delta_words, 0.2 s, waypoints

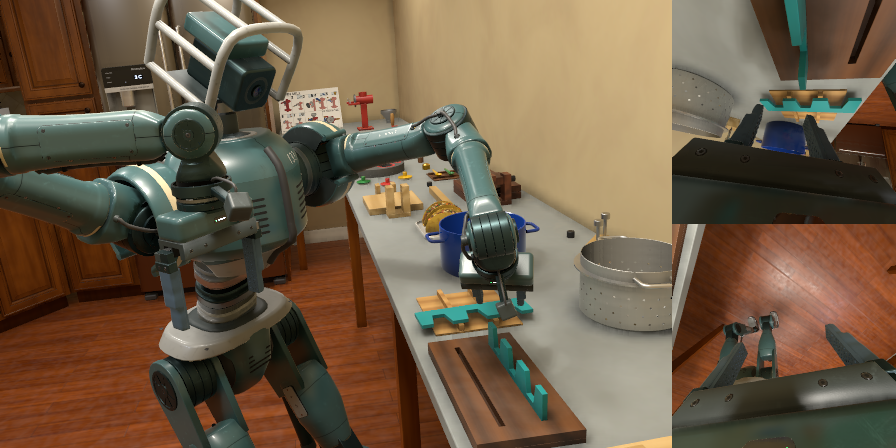R -171 285 654, -1 100 -1, -62 -1 -78, 110. L 241 439 912, 21 76 61, -95 1 32, 57. Base. Camera 543, -3 29 96, 100 10 0

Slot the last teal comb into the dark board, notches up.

R right 1 tipaway 1 L right 14 down 20 away 54 tipnear 1 ccw 24 B500500500
